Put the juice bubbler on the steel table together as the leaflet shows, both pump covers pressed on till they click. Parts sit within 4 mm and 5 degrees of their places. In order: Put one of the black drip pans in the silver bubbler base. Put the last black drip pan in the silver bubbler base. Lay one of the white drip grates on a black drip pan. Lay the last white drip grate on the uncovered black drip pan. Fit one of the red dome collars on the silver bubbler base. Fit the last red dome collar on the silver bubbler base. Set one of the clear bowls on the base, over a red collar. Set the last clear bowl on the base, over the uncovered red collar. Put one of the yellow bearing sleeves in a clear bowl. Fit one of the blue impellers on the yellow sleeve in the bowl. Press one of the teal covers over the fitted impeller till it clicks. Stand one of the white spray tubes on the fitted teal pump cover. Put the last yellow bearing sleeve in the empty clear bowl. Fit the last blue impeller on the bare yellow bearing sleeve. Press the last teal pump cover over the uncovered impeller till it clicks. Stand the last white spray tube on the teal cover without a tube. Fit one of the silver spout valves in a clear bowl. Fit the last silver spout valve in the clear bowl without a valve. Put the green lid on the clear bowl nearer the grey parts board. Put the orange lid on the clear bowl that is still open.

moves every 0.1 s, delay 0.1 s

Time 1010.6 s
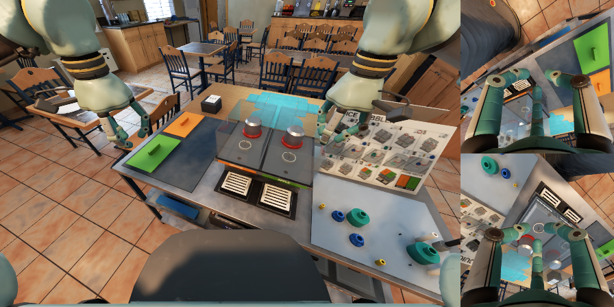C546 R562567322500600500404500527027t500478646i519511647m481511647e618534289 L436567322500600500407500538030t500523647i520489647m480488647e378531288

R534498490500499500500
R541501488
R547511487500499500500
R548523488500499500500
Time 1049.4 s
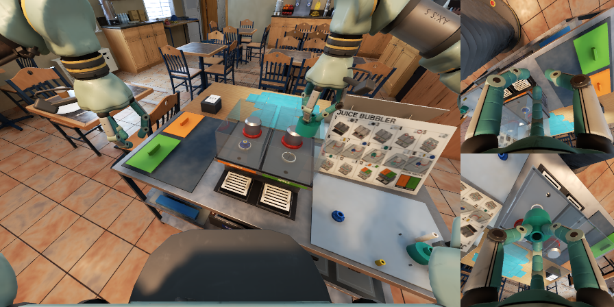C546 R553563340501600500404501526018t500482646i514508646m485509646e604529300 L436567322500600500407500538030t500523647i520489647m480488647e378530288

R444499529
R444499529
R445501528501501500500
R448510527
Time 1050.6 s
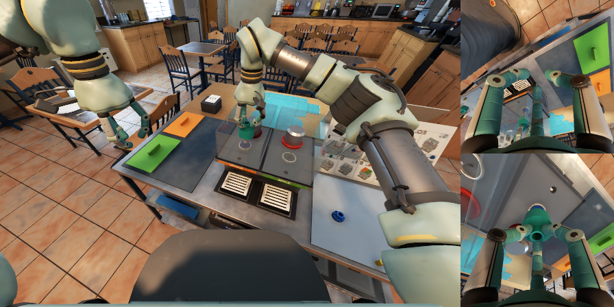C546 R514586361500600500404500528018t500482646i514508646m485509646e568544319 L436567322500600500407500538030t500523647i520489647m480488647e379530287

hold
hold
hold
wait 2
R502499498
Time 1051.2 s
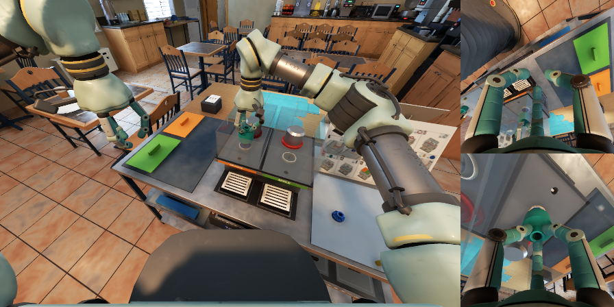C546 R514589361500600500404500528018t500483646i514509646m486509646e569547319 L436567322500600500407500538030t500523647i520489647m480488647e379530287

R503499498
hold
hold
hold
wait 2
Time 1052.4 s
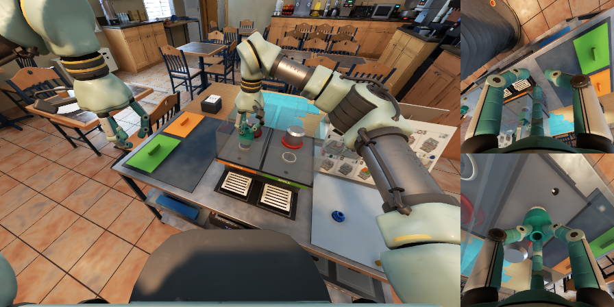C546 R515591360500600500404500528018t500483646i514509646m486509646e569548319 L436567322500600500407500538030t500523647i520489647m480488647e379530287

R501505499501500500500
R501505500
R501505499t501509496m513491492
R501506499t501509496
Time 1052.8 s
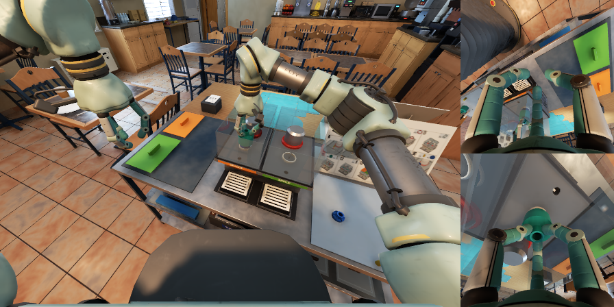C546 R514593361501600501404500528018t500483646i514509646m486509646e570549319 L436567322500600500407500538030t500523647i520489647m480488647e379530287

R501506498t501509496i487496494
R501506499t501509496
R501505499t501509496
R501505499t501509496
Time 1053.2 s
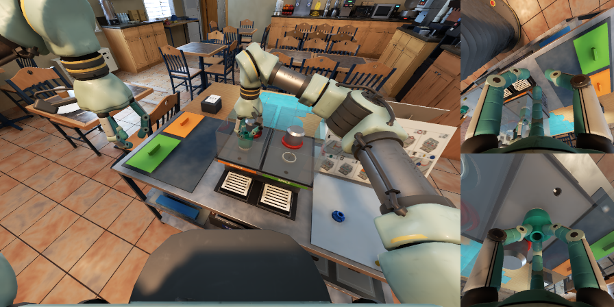C546 R514596361501600501404500528018t500483646i514509646m485509646e570551319 L436567322500600500407500538030t500523647i520489647m480488647e379530287

R501506498t501509496
R501506498t501509496
R502506499t501509496
R502505499t501509496
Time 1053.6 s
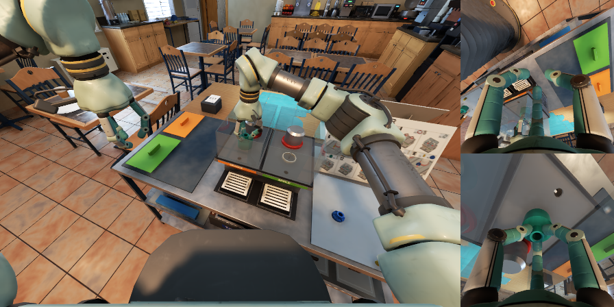C546 R514598361501600501404500528018t500483646i514509646m485509646e570553319 L436567322500600500407500538030t500523647i520489647m480488647e379530287

R501503499t501509496i488495494m514492492
R501499499t501509496i488495495
Rt501509496
Rt501509496
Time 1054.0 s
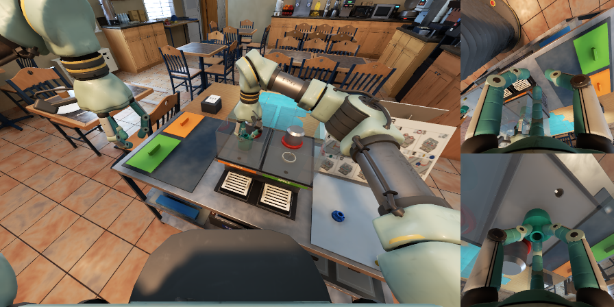C546 R514599361501600501404500528018t500483646i514509646m485509646e570554320 L436567322500600501407500538030t500523647i520489647m480488647e379530288

Rt501509496i489496495
Rt501509496
Rt501509496
Rt501509496
R501502499t501509496
R501504499t501509496
R501506499t501509496
R501509499t501509496
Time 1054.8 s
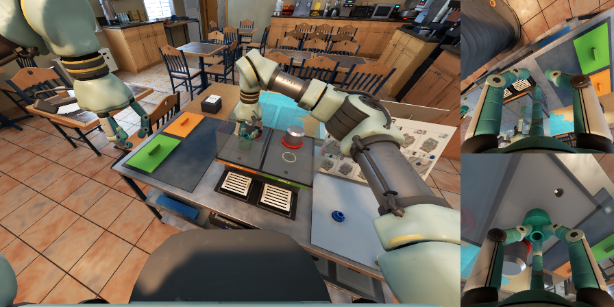C546 R514599361500600501404500528018t500482646i514509646m486509646e570554320 L436567322500600500407500538030t500523647i520489647m480488647e379530288

R501511499t501509496
R501513499
R501515499t500510496i488493494m512492493
R500515499
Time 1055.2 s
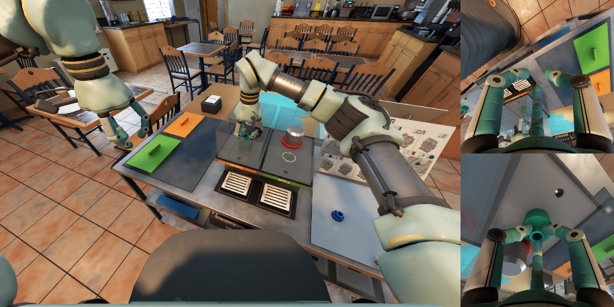C546 R514599361500600502404500528018t500483645i514509645m486509646e570554320 L436567322500600501407500538030t500523647i520489647m480488647e379530288

hold
hold
R501506499t500506498i492495497m508495497
R501497499t500502499i498499499m502499499
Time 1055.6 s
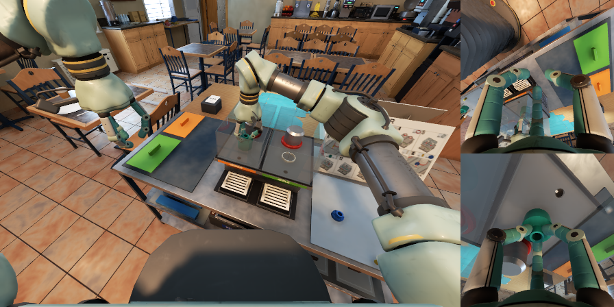C546 R514600362501600502404500528018t500482645i514509645m486509645e570554321 L436567323500600501407500538030t500523647i520489647m480488647e379530289

R501495499t500499500i501501500m499501500
Rt500498500i502502500m498501500
Rt500497500i502502500m497502500
hold
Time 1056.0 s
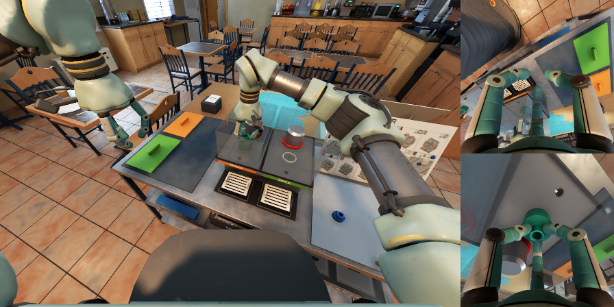C546 R514599361501600501404500528023t500480646i517510645m484510646e570553319 L436567322500600500407500538030t500523647i520489647m480488647e379530287

Ri502501500m497502500
Rt500498500i503501500m497501500
R501499499t500498501i503501501m497501501
R501497499t500498501i503501501
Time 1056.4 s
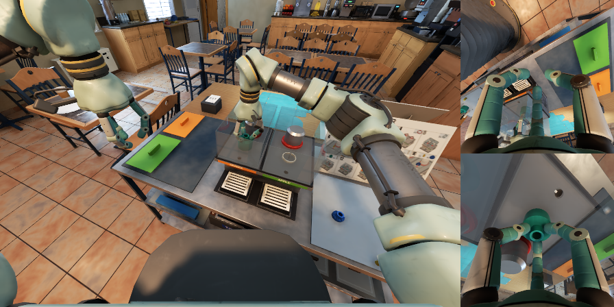C546 R514598361501600501404500528029t500477646i519511646m480512646e570553319 L436567322500600501407500538030t500523647i520489647m480488647e379530287

R501488498
R501477498t500499500
R501465498
R501456498
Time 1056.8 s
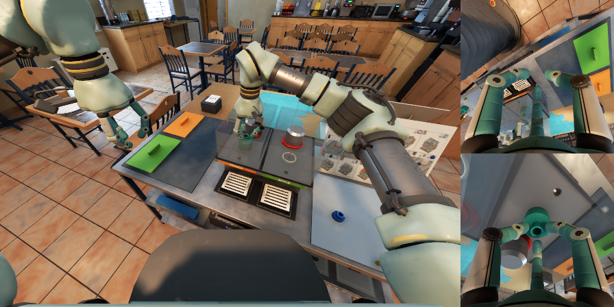C546 R514594361501600501404500528032t500476647i521512646m479512647e570551319 L436567322500600500407500538030t500523647i520489647m480488647e379530287

R503447497
R508444495t500503500i498499500m502499500
R521453485500499500500t500503499i496498499m504497498
R536467475t500502500i498499500m502499500
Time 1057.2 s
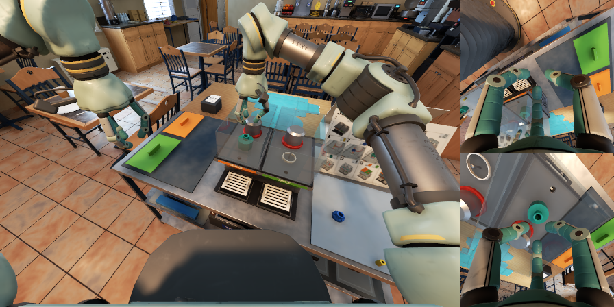C546 R516576360501600501404500528031t500477646i520511646m480512647e569538318 L436567322500600500407500538030t500523647i520489647m480488647e379530287

R549483466500498500500t500503499i496498498m504497498
R554492464500498501500t500499501i501501501m499501501
R555498462499497501500t500500501i501501501m499501501
R553499462
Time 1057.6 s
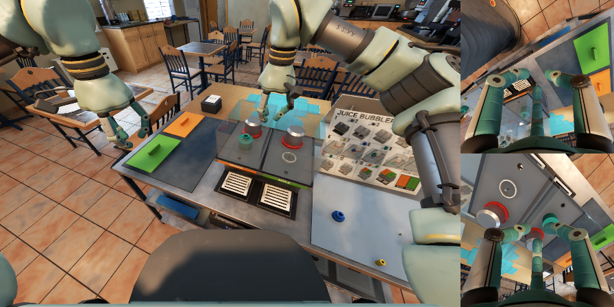C546 R532570349500600502403499526026t500478646i518511646m482510646e585533312 L436567322500600500407500538030t500523647i520489647m480488647e379530288

R552499462499498500500
R552498462499498499500e550508470
R553498463499497499500
R553498462
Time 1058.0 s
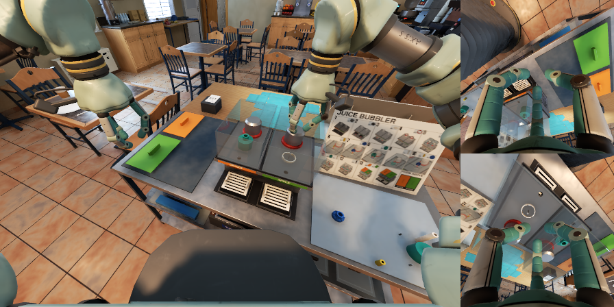C546 R550570335500600502403499523027t500478647i519511647m481511647e605535302 L436567322500600500407500538030t500523647i520489647m480488647e378530288

R554498463499498500500
R553499462500498500500
R553502463500497500500
R551507463
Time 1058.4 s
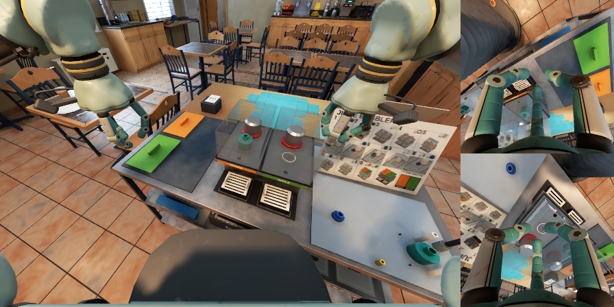C546 R569569322500600502402499520027t500478647i519511647m481511647e621537287 L436567322500600500407500538030t500523647i520489647m480488647e378530288

R550515464499497500500
R547523466
R543532469499497499500
R540539472
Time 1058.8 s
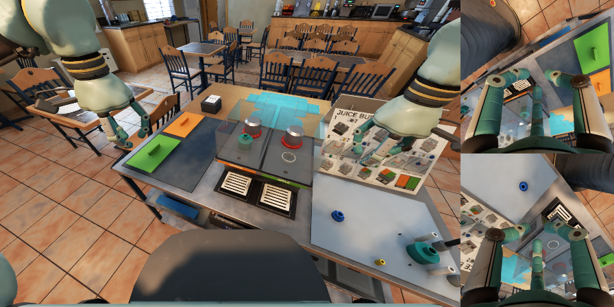C546 R587576310499600501401499517027t500478647i519511647m481511647e634542268 L436567322500600500407500538030t500523647i520489647m480488647e378530288

R536544473499497499500
R535546474500498500500
R534546474500497500500
R536544474500498500500
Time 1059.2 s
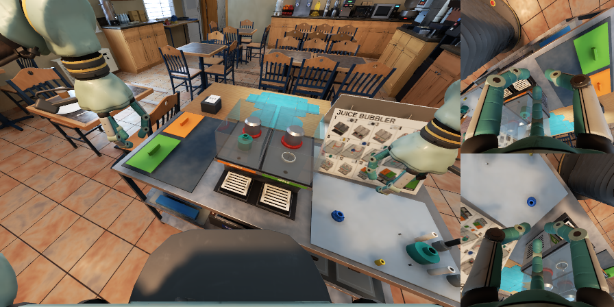C546 R600592301500600501401500514027t500478647i519511647m481511647e642551250 L436567322500600500407500538030t500523647i520489647m480488647e378530288

R538541472500498500500
R540538471500498500500
R543532469500498500500
R546527467500498499500e498504448
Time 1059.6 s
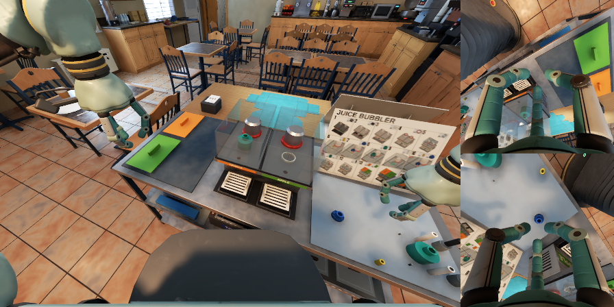C546 R614607291499600500401499511027t500478647i519511647m481511647e644556230 L436567323500600500407500538030t500523647i520489647m480488647e378530288

R548522465500498499500e495504450
R549519464500497499500e493503453
R550516464e492501457
R550515465500498500500e491499462
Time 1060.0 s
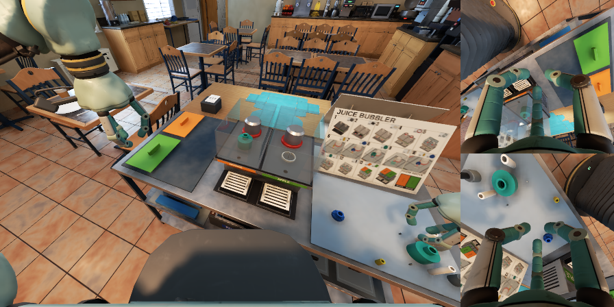C546 R631615279499600500400499508027t500478647i519511647m481511647e642557212 L436566323500600500407500538030t500523647i520489647m480488647e378530288

R548516466500498500500e492499468
R544516468e492499474
R538518472500498499500e494501481
R530519477e495504487 Le501501502
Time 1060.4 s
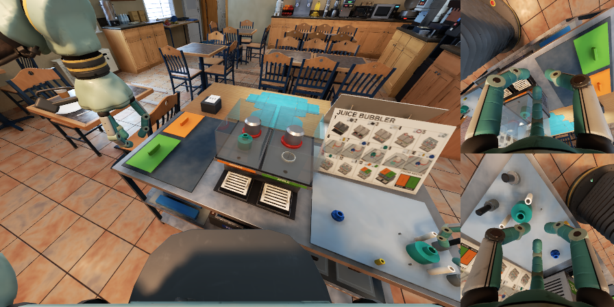C546 R648621268499600500400499506027t500478647i519511647m481511647e638557199 L436567323500600500407500538030t500523647i520489647m480488647e378530289

R519520485
R510518492
R503513496
hold
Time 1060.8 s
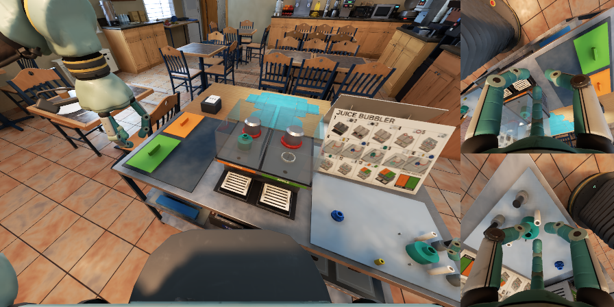C546 R655629263499600500400499505027t500478647i519511647m481511647e637559196 L436567323500600500407500538030t500523647i520489647m480488647e378531289

hold
R499498499
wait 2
R499498499500499500500
hold
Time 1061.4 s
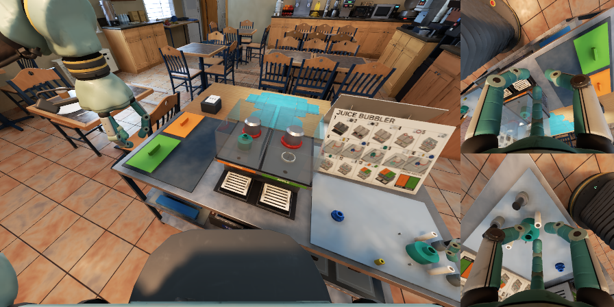C546 R656630262500600500400500505027t500478647i519511647m481511647e637559196 L436567323500600500407500538030t500523647i520489647m480488647e378531289

hold
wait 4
R498498500
hold
hold
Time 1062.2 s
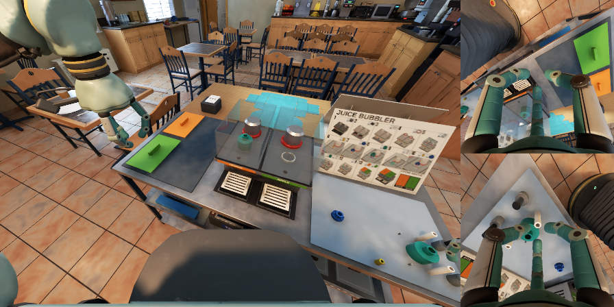C546 R655630263499600500400499504027t500478647i519511647m481511647e637559196 L436567323500600500407500538030t500523647i520489647m480488647e378531289

hold
R498507500
R497515500501500499500
R496522500
R498522499t500505500i496498500m504498500
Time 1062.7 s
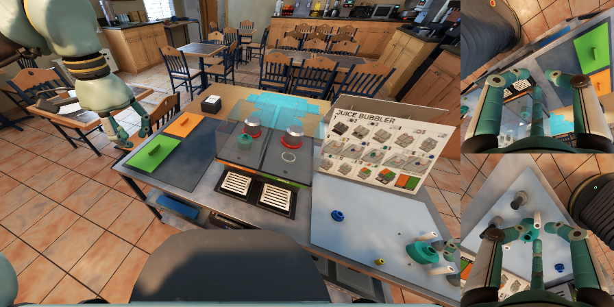C546 R655632263500600500400500504027t500478647i519511647m481511647e637560196 L436567323500600500407500538030t500523647i520489647m480488647e378531289

R499520499t500506500i496497500m505497500
R499517499t500506500i495497500
R499510499t500506500i495497500m505497500
R499504499t500506500i495497500m505497500
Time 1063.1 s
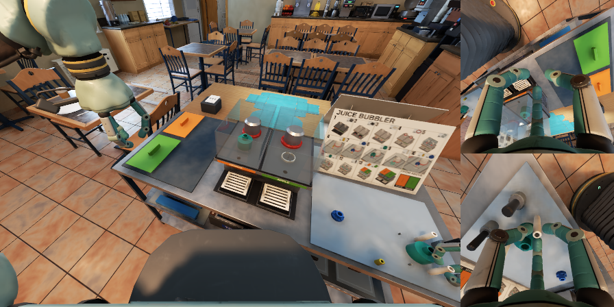C546 R655640263500600500400500504018t500484647i515509647m485509647e638562197 L436567323500600500407500538030t500523647i520489647m480488647e378531289

Rt500506500i495497500m505497500e500504501
Rt500502499i498499499m502499499
Rt500505496i493496495m507496495
R499499499t500509494i488493492m512493492
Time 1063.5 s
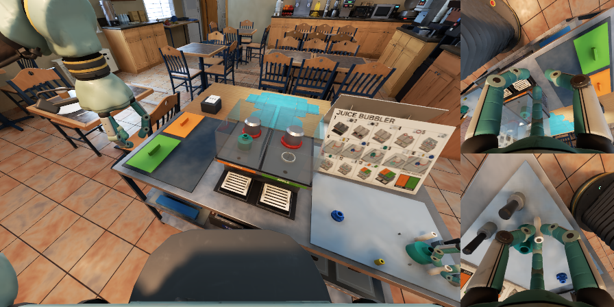C546 R655642263500600501400500504011t500488648i513507648m488507648e638563197 L436567323500600500407500538030t500523647i520489647m480488647e378531289

Rt500512494i486492491m514492491
R499496499t500511495
R499488499
R499477499
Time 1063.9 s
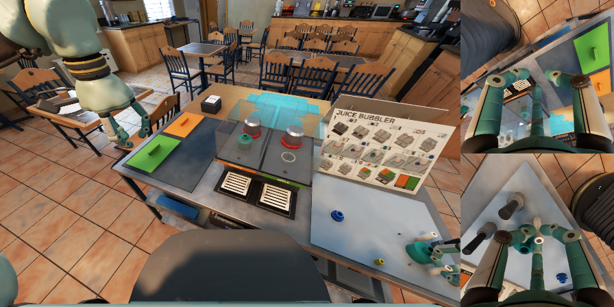C546 R654642263500600500400500504009t500489646i512506646m489507646e637563197 L436567323500600500407500538030t500523647i520489647m480488647e378531289

R499466500500501500500
R499459500
R496453501e500489498
R492449504500501500500e501489500
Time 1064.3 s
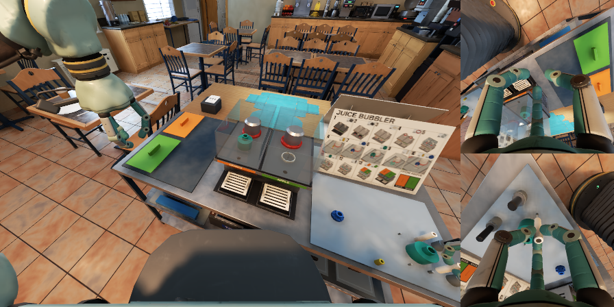C546 R655632263500600500400500505009t500489646i512506646m489507646e637560196 L436567323500600500407500538030t500523647i520489647m480488647e378531289

R479452513500502500500
R467459522500503500500
R455473531
R450483534500502500500
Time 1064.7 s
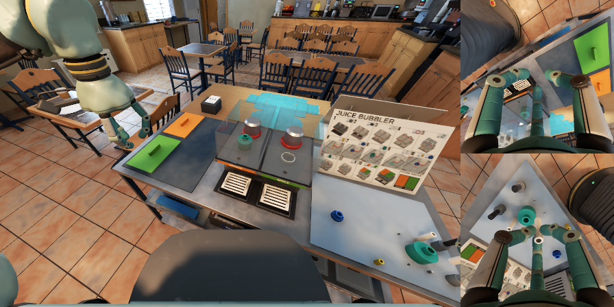C546 R649616267501600501400500507009t500489646i512506646m489507646e638556197 L436568323500600501407500538030t500523647i520489647m480488647e378531289

R447490536500502501500e512505542
R446491536500503501500
R446489535
R447485535500502500500
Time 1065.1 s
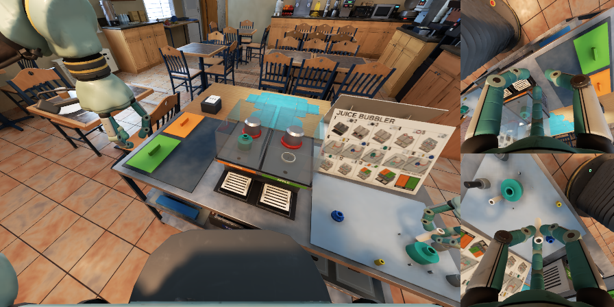C546 R631611280500600500400500510009t500489646i512506646m489507646e642556210 L436567323500600500407500538030t500523647i520489647m480488647e378531289

R449478533500502500500
R452471532500502500500
R456462529500502501500
R460456527500502501500
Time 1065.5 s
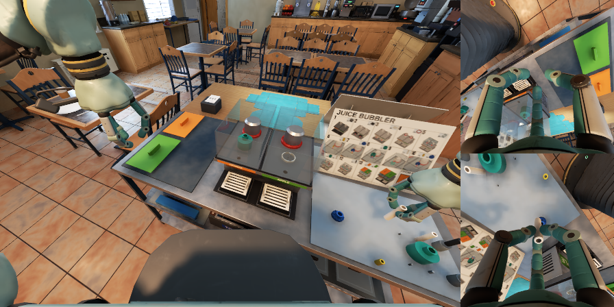C546 R613604292501600500401501513009t500489646i512506646m489507646e644556230 L436567323500600500407500538030t500523647i520489647m480488647e378531288

R464451524500502501500
R466448522500503500500e489481553
R467447521
R467447521500502500500
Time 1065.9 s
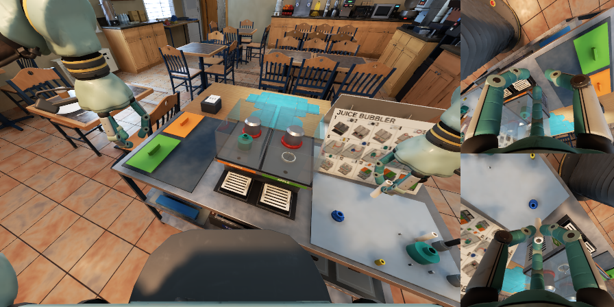C546 R600588302500600500401500515009t500489646i512506646m489507646e642552250 L436567322500600500407500538030t500523647i520489647m480488647e378531288

R465450523500502500500
R462454525e474464546
R458461528500502500500e470462544
R454469531500503500500e466466545
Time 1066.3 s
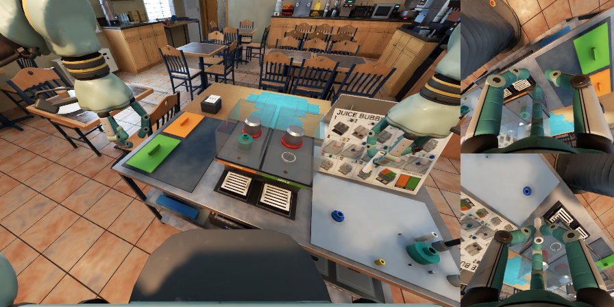C546 R587570310500600500402500518009t500489646i512506646m489507646e634541267 L436567322500600500407500538030t500523647i520489647m480488647e378531288

R450479533
R448487535501502500500
R447495536501502500500
R447498536501502501500
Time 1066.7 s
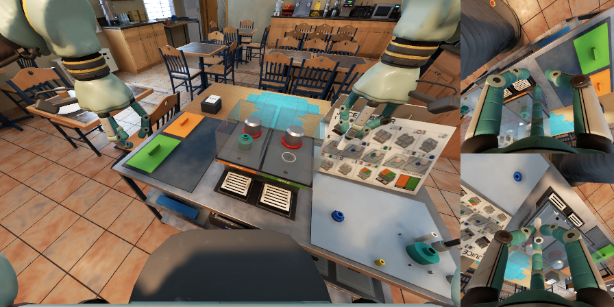C546 R571562322501600500402501521009t500489646i512506646m489507646e622531284 L436567322500600500407500538030t500523647i520489647m480488647e378531288

R447499536501502501500i486494493m513493493
R447499535501502501500
R447499535501502500500
R447499535500503500500
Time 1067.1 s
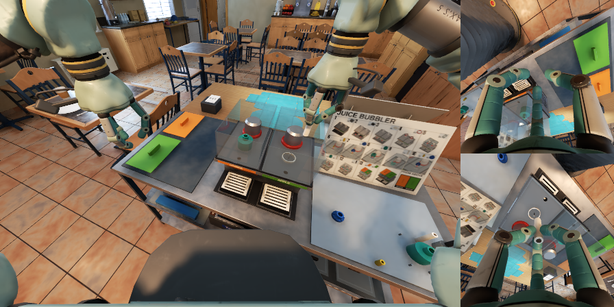C546 R552562336500600500403500523009t500489646i512507646m489507646e606529299 L436567322500600500407500538030t500523647i520489647m480488647e378531288

R447499536
R447499536501502500500
R447501535501502500500i486492492
R450504534
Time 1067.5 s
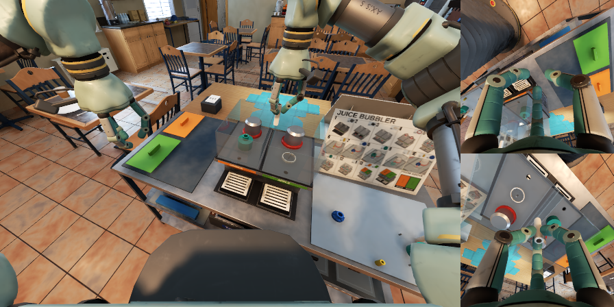C546 R533562349501600499403501526009t500490646i511507646m489507646e586527309 L436567322500600500407500538030t500523647i520489647m480488647e379531288

R458517528501502501500
R468530522
R483540512
R494539505
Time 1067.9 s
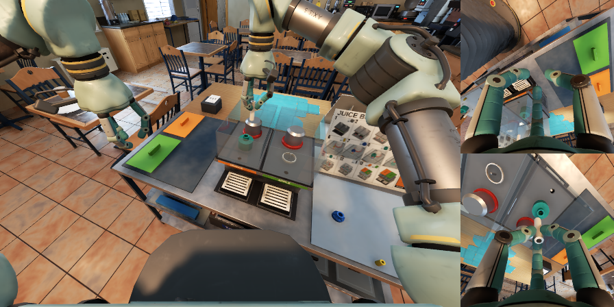C546 R517567360501600500404501528009t500490646i512507646m489507646e568529315 L436567322500600500407500538030t500523647i520489647m480488647e379531288

R501533500
R501525498m514494493
R501514497
hold
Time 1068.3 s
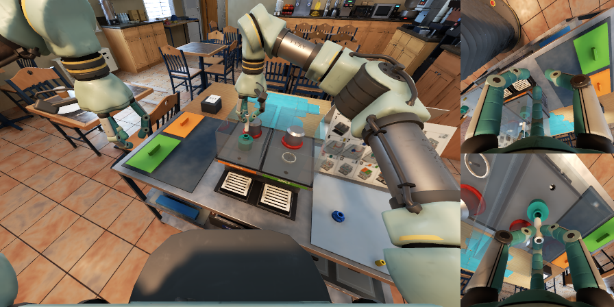C546 R514580362500600500404500528009t500490646i512507646m489507646e567538318 L436567322500600500407500538030t500523647i520489647m480488647e379531288

hold
R501499499
hold
hold
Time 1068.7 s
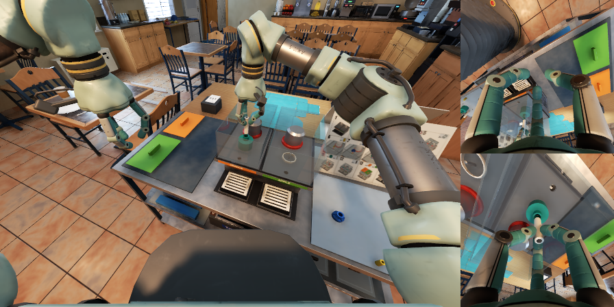C546 R515581361500600500404500528009t500490646i512507646m489508646e568539318 L436567322500600500407500538030t500523647i520489647m480488647e379531288

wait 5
R503499498
Rm514492492
R503499498
hold
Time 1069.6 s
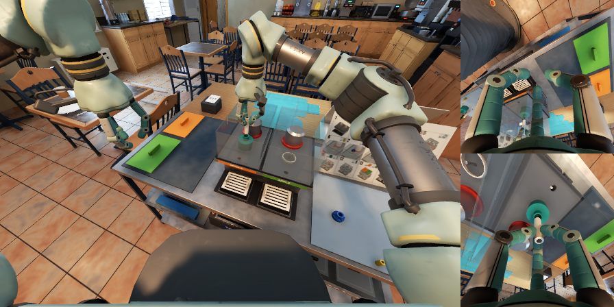C546 R515581361500600500404500528009t500490646i512507646m489508646e568539318 L436567322500600500407500538030t500523647i520489647m480488647e379531288

hold
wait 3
R501500498
R502502498501500501500
R502504497
